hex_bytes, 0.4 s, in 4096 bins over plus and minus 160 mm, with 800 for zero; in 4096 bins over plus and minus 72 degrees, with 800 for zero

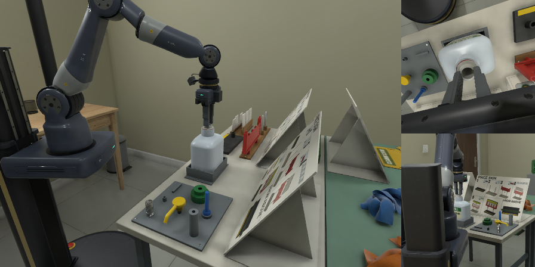R 26 245 769, -1 100 1, 45 0 89, 22. Camera 450, 0 35 93, 100 0 0

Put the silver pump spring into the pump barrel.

80A7D47C7800800800CCA
